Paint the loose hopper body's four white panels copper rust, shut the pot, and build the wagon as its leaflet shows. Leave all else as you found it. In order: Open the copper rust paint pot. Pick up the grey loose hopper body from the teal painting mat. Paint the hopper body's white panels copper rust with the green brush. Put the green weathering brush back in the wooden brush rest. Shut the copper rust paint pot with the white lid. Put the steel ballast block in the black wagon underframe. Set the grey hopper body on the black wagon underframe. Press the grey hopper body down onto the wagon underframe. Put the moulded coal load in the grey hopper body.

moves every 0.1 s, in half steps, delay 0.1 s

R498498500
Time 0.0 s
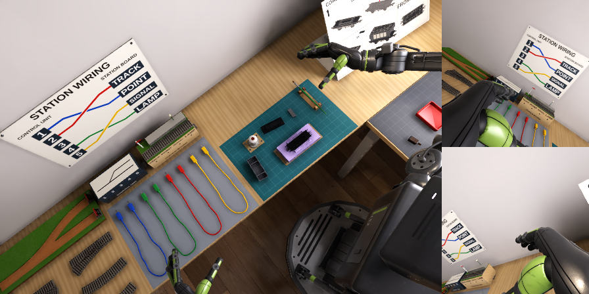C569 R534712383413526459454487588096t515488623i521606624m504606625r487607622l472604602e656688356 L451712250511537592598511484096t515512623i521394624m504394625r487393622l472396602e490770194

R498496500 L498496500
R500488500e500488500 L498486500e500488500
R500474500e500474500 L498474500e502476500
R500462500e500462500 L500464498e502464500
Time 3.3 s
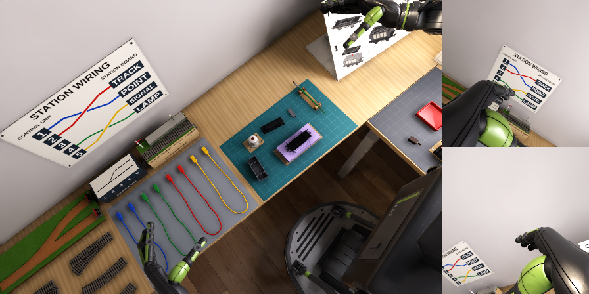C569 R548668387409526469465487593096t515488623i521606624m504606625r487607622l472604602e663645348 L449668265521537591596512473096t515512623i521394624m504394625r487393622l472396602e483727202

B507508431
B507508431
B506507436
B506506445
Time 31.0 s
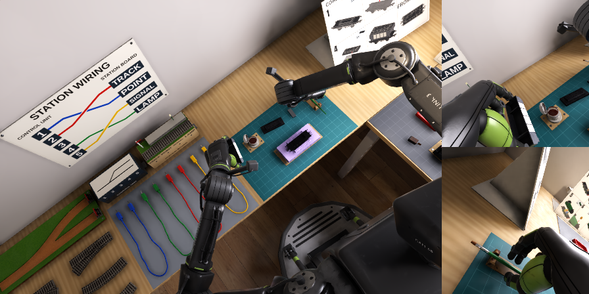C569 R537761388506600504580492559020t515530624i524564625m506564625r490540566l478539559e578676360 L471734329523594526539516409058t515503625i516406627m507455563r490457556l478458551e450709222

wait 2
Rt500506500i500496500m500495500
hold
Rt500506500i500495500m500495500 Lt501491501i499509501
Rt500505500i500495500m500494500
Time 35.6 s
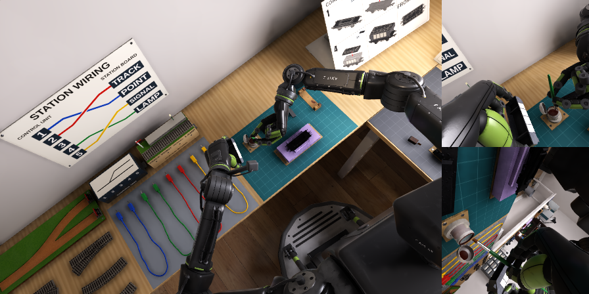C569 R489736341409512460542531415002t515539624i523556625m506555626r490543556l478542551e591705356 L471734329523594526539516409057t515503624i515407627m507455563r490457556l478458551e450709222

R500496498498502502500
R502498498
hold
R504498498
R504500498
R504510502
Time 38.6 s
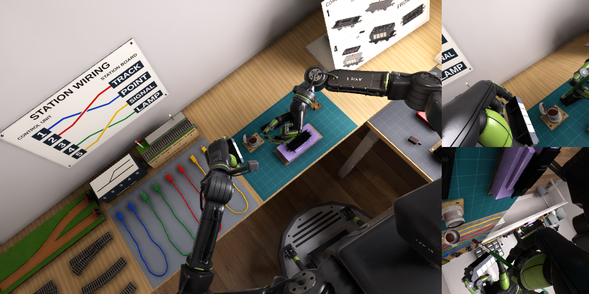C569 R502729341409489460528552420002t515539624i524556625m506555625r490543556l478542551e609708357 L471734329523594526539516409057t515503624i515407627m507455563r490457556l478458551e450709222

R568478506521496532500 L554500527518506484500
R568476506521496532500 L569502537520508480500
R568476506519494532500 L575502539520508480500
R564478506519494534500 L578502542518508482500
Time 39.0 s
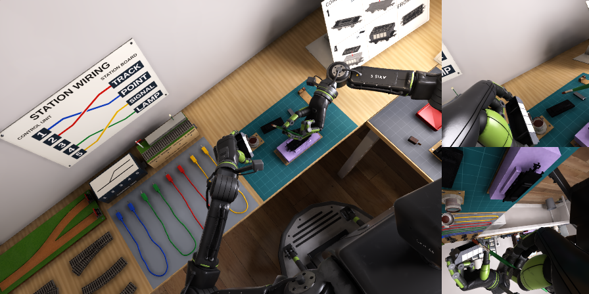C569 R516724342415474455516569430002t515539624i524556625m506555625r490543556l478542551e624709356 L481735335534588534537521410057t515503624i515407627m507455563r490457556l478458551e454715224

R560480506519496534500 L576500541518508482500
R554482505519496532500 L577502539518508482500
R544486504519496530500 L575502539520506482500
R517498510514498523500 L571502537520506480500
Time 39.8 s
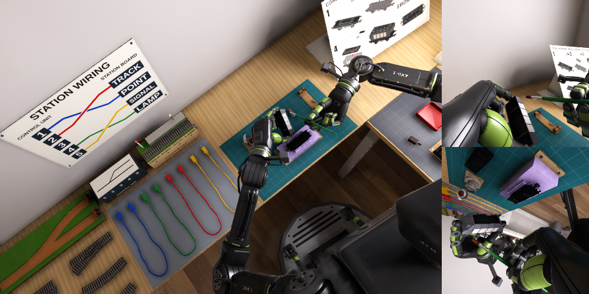C569 R531720347430455444490584446002t515539624i524556625m506555625r490543556l478542551e635711351 L511735352559564549535535413057t515503624i515407627m507455563r490457556l478458551e470732236

hold
hold
hold
R498500498 L498500498
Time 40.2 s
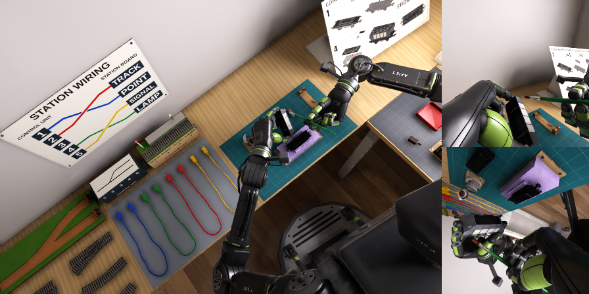C569 R531720346430456443490584447002t515539624i524556625m506555625r490543556l478542551e635711351 L511735352559564550535535413057t515503624i515407627m507455563r490457556l478458551e470732236

L496500498
hold
R500498498
hold
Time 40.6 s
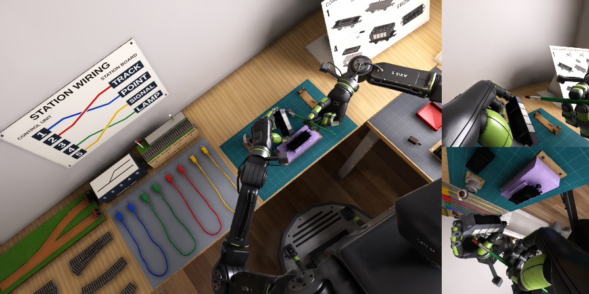C569 R531721346430456444490584447002t515539624i524556625m506555625r490543556l478542551e635711351 L510735352559564550535535413057t515503624i515407627m507455563r490457556l478458551e470732236

hold
hold
hold
hold
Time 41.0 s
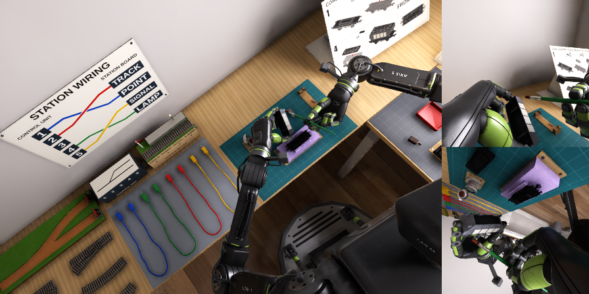C569 R531721347430456444490584447002t515539624i524556625m506555625r490543556l478542551e635711351 L510735352559564550535535413057t515503624i515407627m507455563r490457556l478458551e470732236

hold
hold
hold
hold
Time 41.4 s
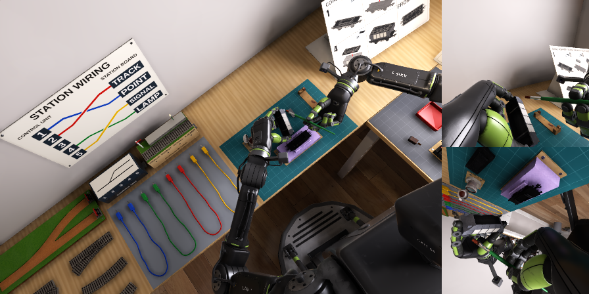C569 R531721347430456444490584447002t515539624i524556625m506555625r490543556l478542551e635711351 L510735352559564550535535413057t515503624i515407627m507455563r490457556l478458551e470732236

hold
hold
hold
hold
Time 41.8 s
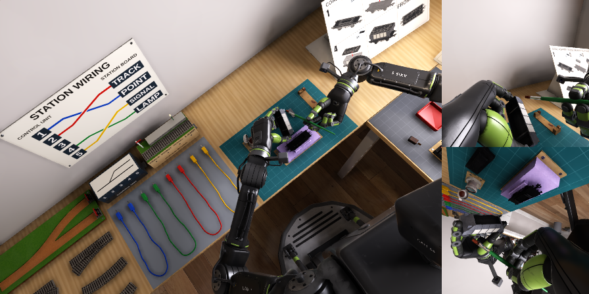C569 R531721347430456444490584447002t515539624i524556625m506555625r490543556l478542551e635711351 L510735352559564550535535413057t515503624i515407627m507455563r490457556l478458551e470732236

hold
R496506500500502498500
R494516499500504498500
R495520491
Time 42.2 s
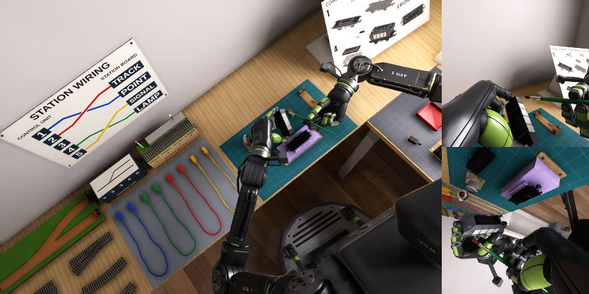C569 R530721347430456444490584447002t515539624i524556625m506555625r490543556l478542551e634711351 L510735352559564550535535413057t515503624i515407627m507455563r490457556l478458551e470732236

R497518486
R497508488
hold
hold
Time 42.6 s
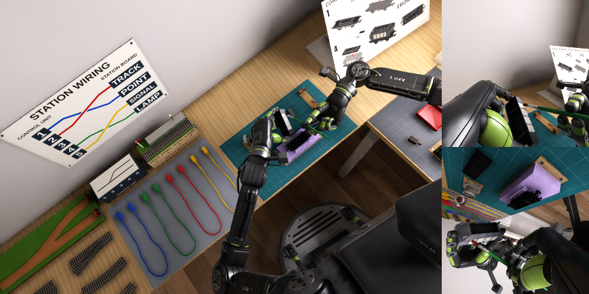C569 R529725345429456445489584447002t514539624i524556625m506555625r490543556l478542551e634713350 L510735352559564550535535413058t515504624i515407627m507455563r490457556l478458551e470732236

hold
R507504485
R513512469
R514514463e521500492
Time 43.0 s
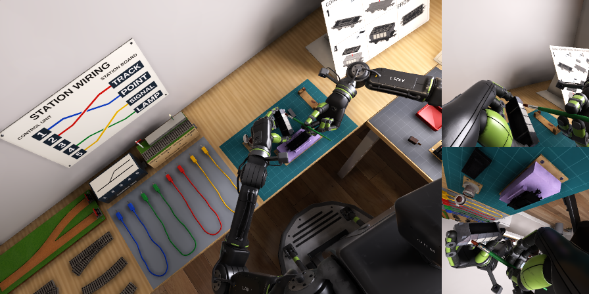C569 R530725344429456445490584447002t514539624i524556625m506555625r490543556l478542551e635713350 L510736352559564550535535413058t515504624i515407627m507455563r490457556l478458551e470732236

R513512465
R513514465
R513512467
R509498485
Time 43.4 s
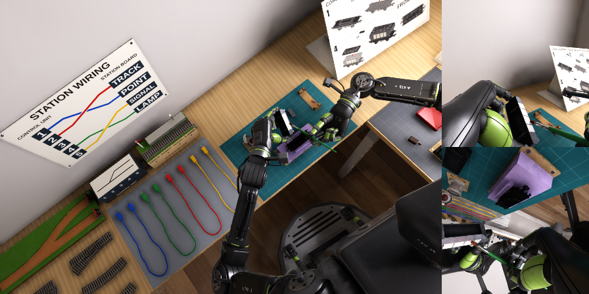C569 R533729337429456445489584447002t514539624i524555625m506556625r490543556l478542551e640714348 L510735352559564550535535413058t515504624i515407627m507455563r490457556l478458551e470732236

R503484506
R493476529 Lt499490501i501510501
R482474544
R475472550
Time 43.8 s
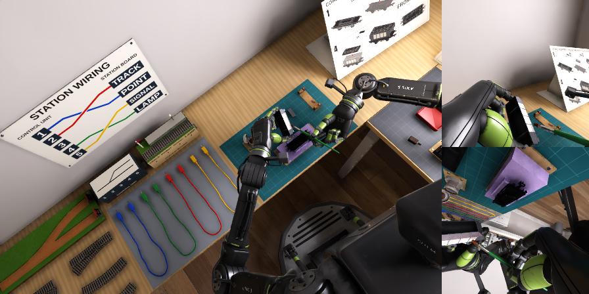C569 R533727337429456445490584447002t514539624i524556625m506555625r490543556l478542551e640713348 L510735352559564550535535413058t515504624i515407627m507455563r490457556l478458551e470732236

R476476544
R486492519
R495510487
R505518470
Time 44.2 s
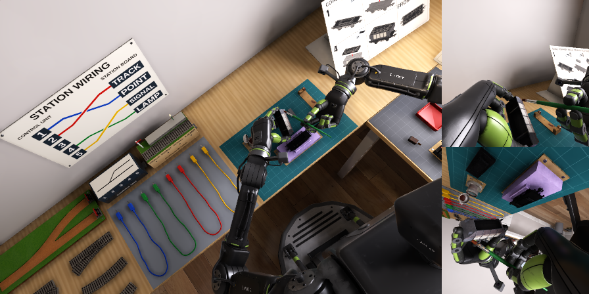C569 R529723346429456445490584447002t514539624i524556625m506555625r490543556l478542551e634712351 L510736352559564550535535413058t514504624i516407627m507455563r490457556l478458551e470732236

R511514467 Lt501490502i500509501
R515512465
R513512465
R513514465
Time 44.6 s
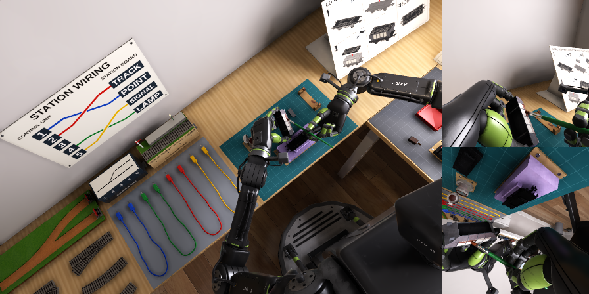C569 R531727340429456445490584447002t514539624i524555625m506556625r490543556l478542551e637714349 L510735352559564550535535413058t514504624i515407627m507455563r490457556l478458551e470732236

R513510467
R510498483
R506488501
R508482503
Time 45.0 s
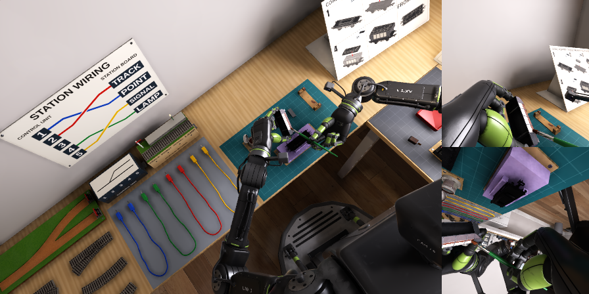C569 R533729334429456445490584447002t514539624i524556625m506556625r490543556l478542551e641714347 L510735352559564550535535413058t515504625i515407627m507455563r490457556l478458551e470732236

R512484497
R509490495
R502494496
hold
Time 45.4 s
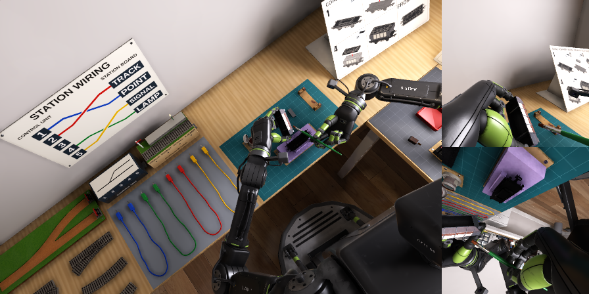C569 R535726334429456445490584447002t514539624i524556625m506556625r490543556l478542551e643713347 L510735352559564550535535413058t515504625i515407627m507455563r490457556l478458551e470732236

hold
R503490492495500491500 L465472487t502490501
R501484486490502483500 L428444475
R481490490484502476500 L412428474
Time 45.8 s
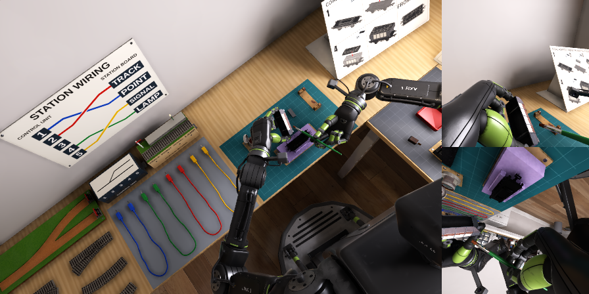C569 R535725334428457446492583445002t514539624i524556625m506556625r490543556l478542551e643712347 L508734351559564549535535413058t515504625i515407627m507455563r490457556l478458551e468730235

R458502498483502472500 L415426484500498498500
R445510505481502470500 L419422502
R439512510481504470500 L430422521
R437512510483504470500 L465436549e479464554
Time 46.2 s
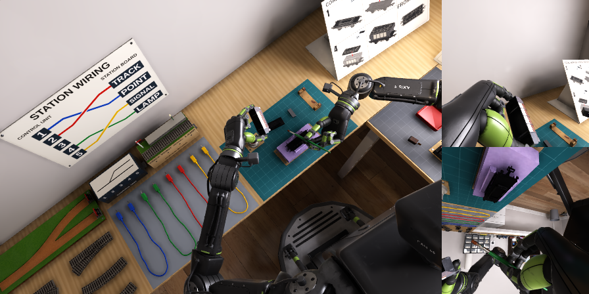C569 R527726334419466452507576435002t514539624i524556625m506556625r490543556l478542551e637712350 L489718348559563550536535414058t516504624i515407627m507455563r490457556l478458551e454715231

R435512508481502470500e429494523 L498452568
R435512510481502470500 L509474549t499490501
R433512510483504470500
R433512508483504470500
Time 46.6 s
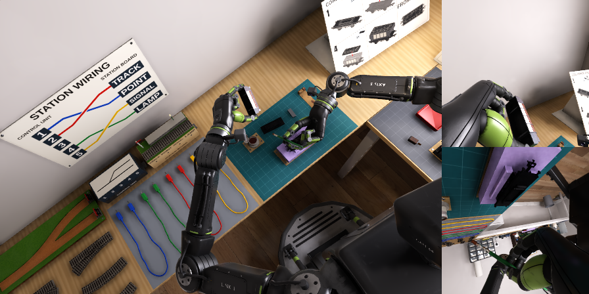C569 R513730337412479457521562425002t514539624i524556625m506556625r490543556l478542551e622711355 L485708360560563550536535413058t516504624i515407627m507455563r490457556l478458551e452710244

R435512506481504470500 L500496496502500500500
R439510508481504470500
R443510509481504470500
R451506507483504470500
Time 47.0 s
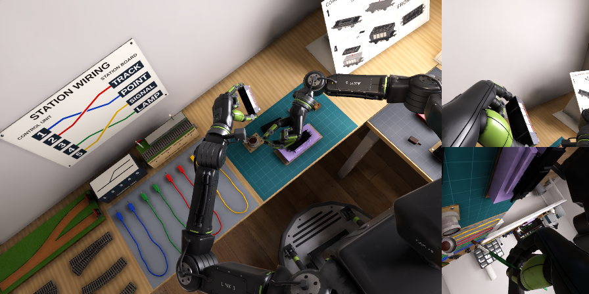C569 R498733339408494461532545417002t514539624i524556625m506556625r490543556l478542551e605709356 L485708360559563550536535414058t515504624i515407627m507455563r490457556l478458551e452711244

R459506504485502472500
R476500502490502483500
R492498499t502511497i498495499m500493497
hold
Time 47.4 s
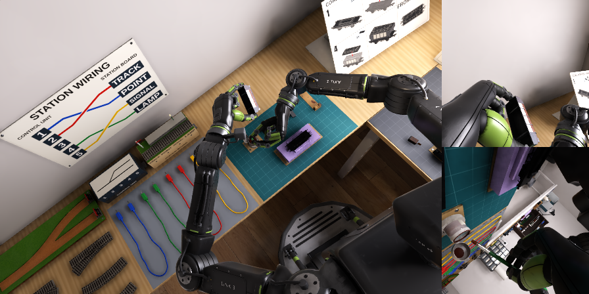C569 R489735340407507463538529412002t514539624i524556625m506556625r490543556l478542551e592707355 L485708360560563550536535414058t515504624i515407627m507455563r490457556l478458551e452711244

hold
hold
hold
R504498500
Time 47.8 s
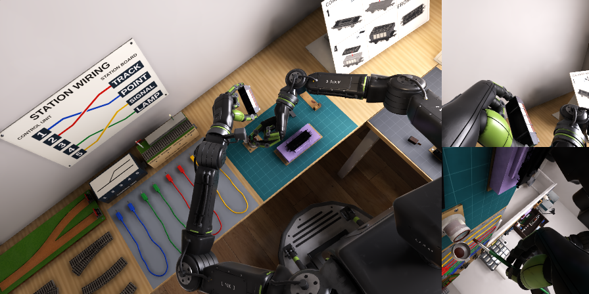C569 R489735340407507463537529412002t515538625i523556626m506555625r490543556l478542551e592707355 L485708360559563550536535414058t515504624i515407627m507455563r490457556l478458551e452711244

L504498498
hold
hold
hold
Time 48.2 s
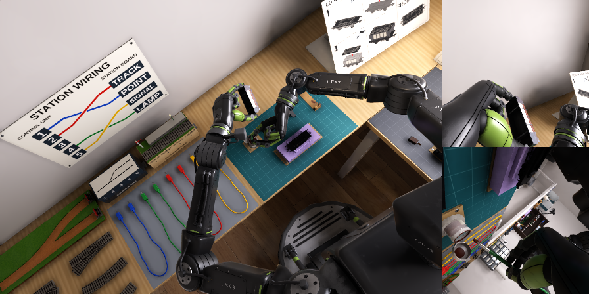C569 R489735340407507463537529412002t515538625i523556626m506555625r490543556l478542551e593707356 L485708360559563550536535414058t515504624i515407627m507455563r490457556l478458551e452711244

R504502500510502499500
R504508504518504500500
R503516506514502499500
R501526508
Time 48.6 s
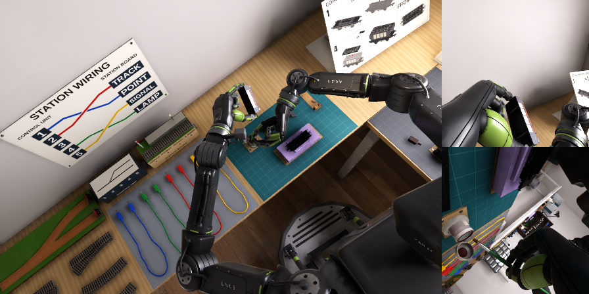C569 R489737341407510465536535413002t515538625i523556626m506555625r490543556l478542551e594706356 L485708360559563550536535414058t515504624i515407627m507455563r490457556l478458551e452711244

R501532510502500500500
R501530508t500511496m500495498
R502518504
hold
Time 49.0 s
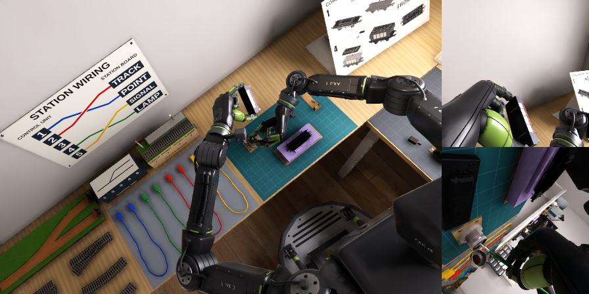C569 R489743343407511465536537414002t515538625i523556626m506555625r490543556l478542551e592708355 L485708360559563550536535414058t515504624i515407627m507455563r490457556l478458551e452711244

hold
hold
hold
hold
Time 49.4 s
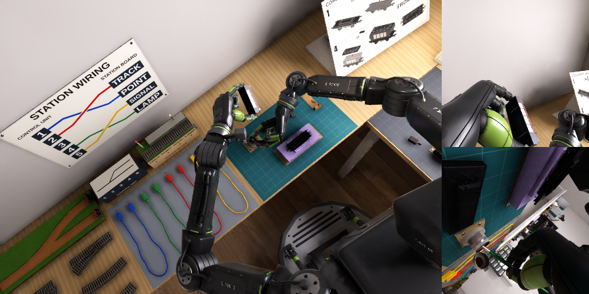C569 R489744343407511466536537414002t515539624i523556626m506555626r490543556l478542551e592708355 L485708360559563550536535414058t515504624i515407627m507455563r490457556l478458551e452711244

hold
R502494498
R503480494
R503464488
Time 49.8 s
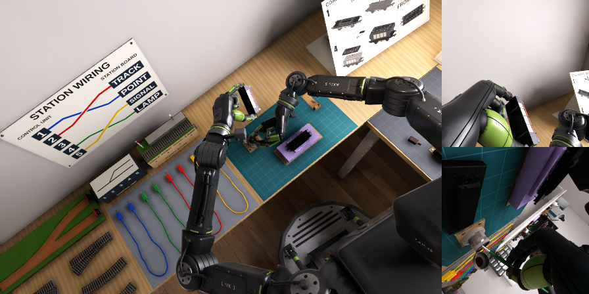C569 R489744343407511466536537414002t515539624i523556626m506555626r490543556l478542551e592708355 L485708360559563550536535414058t515504624i515407627m507455563r490457556l478458551e452711244

R505456486
R509456487502500502500
R519464492507498513500
R534474497514496523500
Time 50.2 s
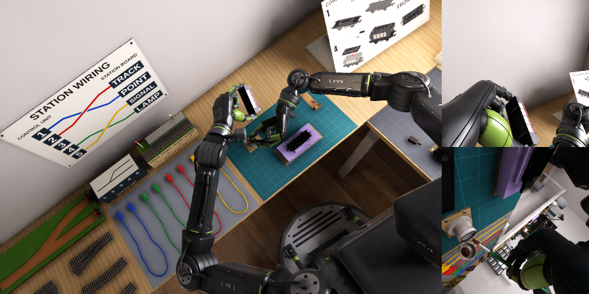C569 R489736341407511466536538414002t515539624i523556626m506555626r490543556l478542551e595705357 L485708360559563550536535414058t515504624i515407627m507455563r490457556l478458551e452711244

R548482503517496530500
R556482503519496532500
R560480504519496532500
R564480504519496532500
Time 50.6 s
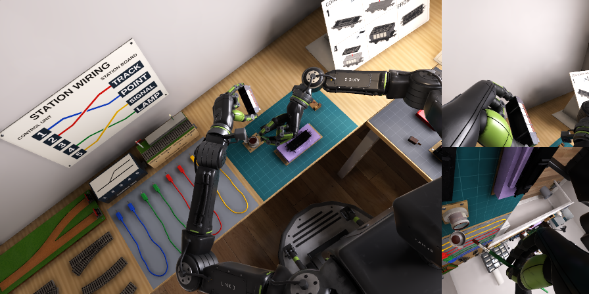C569 R498731341407496464528554421002t515539624i523556626m506555626r490543556l478542551e608707358 L485708360559563550536535414058t515504624i515407627m507455563r490457556l478458551e452711244

R568478506521498532500
R568476506521496532500 L506502499
R568476506519496532500 L527524492
R566478506519496532500 L550550485
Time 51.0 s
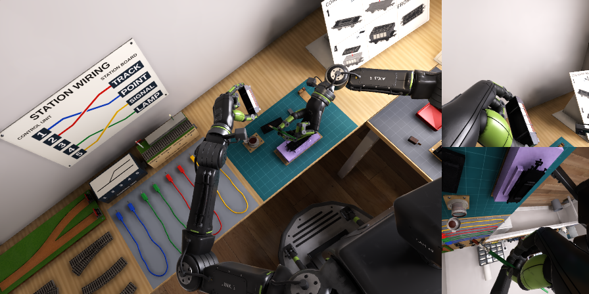C569 R513726342411480460515571431002t515539624i523556626m506555626r490543556l478542551e624708356 L486708360559563550536535414058t515504624i515407627m507455563r490457556l478458551e452711244

R564478506519496532500e560494486 L560562480
R560480506519496532500 L560560480
R554482505519496532500 L560560482
R542486504519496530500 L558562483500500502500
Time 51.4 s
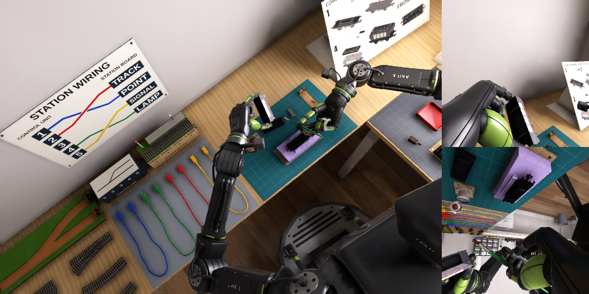C569 R527721344418465454498581442002t515539624i523556626m506555626r490543556l478542551e638708353 L497720356559563550536535414058t515504624i515407627m507455563r490457556l478458551e458720240

R515498509514498521500 L558562481
R495512516509498513500 L554558481
R489510511503498506500 L533536487
hold
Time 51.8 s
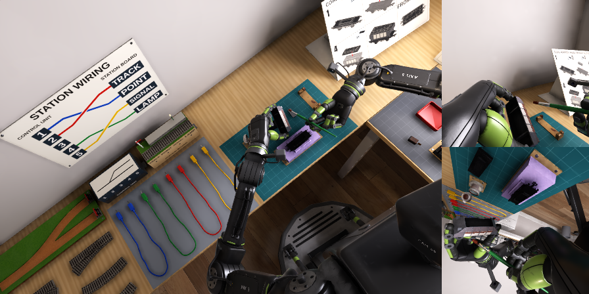C569 R532720346426458448485586451002t515539624i523556626m506555626r490543556l478542551e640709351 L509734353559564550536535414058t515504624i515407627m507455563r490457556l478458551e468730237

R498498498 L500498498
hold
hold
hold
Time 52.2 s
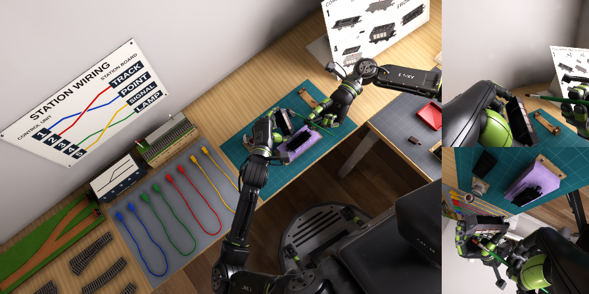C569 R531721347426457448485586451002t515539624i523556626m506555626r490543556l478542551e639710351 L511736352559564550536535414058t515504624i515407627m507455563r490457556l478458551e470732236

hold
R498498498 L498498498
hold
hold
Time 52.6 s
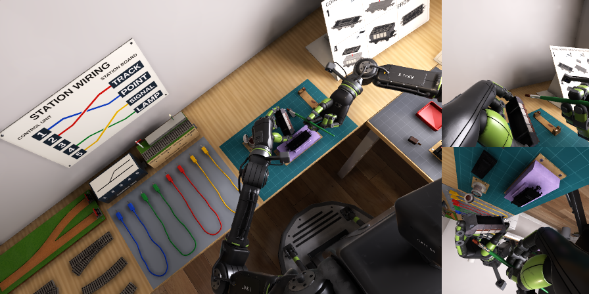C569 R531721347426457448485586451002t515539624i523556626m506555626r490543556l478542551e639710351 L511736352559564550536535413058t515504624i515407627m507455563r490457556l478458551e469731236

hold
hold
hold
hold
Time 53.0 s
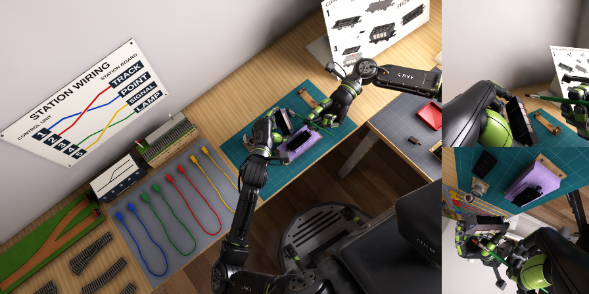C569 R531721347426457448485586451002t515539624i523556626m506555626r490543556l478542551e639710351 L511735352559564550536535414058t515504624i515407627m507455563r490457556l478458551e469731236

hold
R495508493502498502500
R487516489502496502500
R487520485
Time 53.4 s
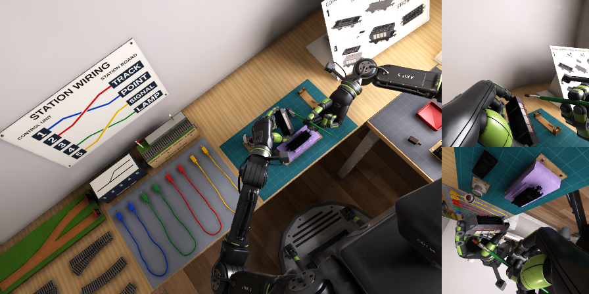C569 R530721346427457447484586451002t515539624i523556626m506555626r490543556l478542551e638710351 L511735352559564550536535414058t515504624i515407627m507455563r490457556l478458551e469731236

R493518485
R499510488
hold
hold
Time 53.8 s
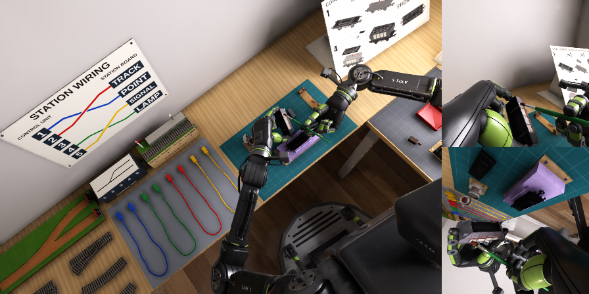C569 R529725344428457446485586451002t514539624i523555626m506555626r490543556l478542551e636713350 L511736352559564550536535414058t515504624i515407627m507455563r490457556l478458551e469731236

hold
R505504486
R511510473
R513512465
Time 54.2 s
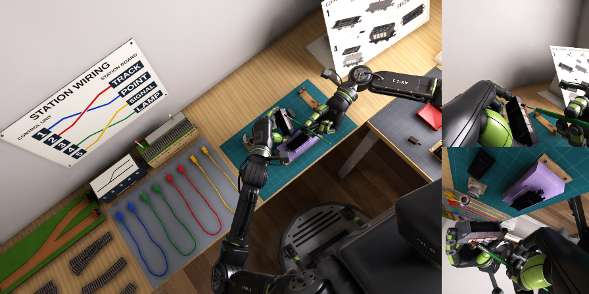C569 R529726343428457446485586451002t514539624i523555626m506555626r490543556l478542551e637713349 L511736352559564550536535413058t515504624i515407627m507455563r490457556l478458551e469731236

R513512465
R513512465
R513510469 Lt501490501
R509498487
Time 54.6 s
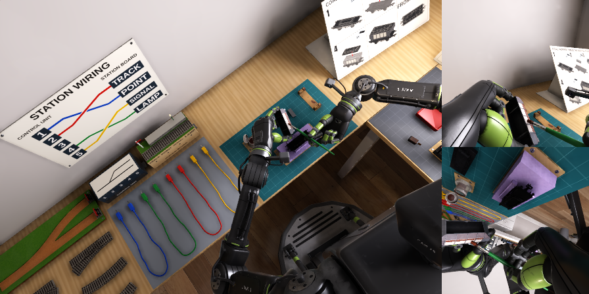C569 R532729336428457446485586451002t514538624i523555625m506555626r490543556l478542551e641714347 L511735352559564550536535414058t515504624i515407627m507455563r490457556l478458551e469731236

R504484504
R491476527
R482474542
R475472548
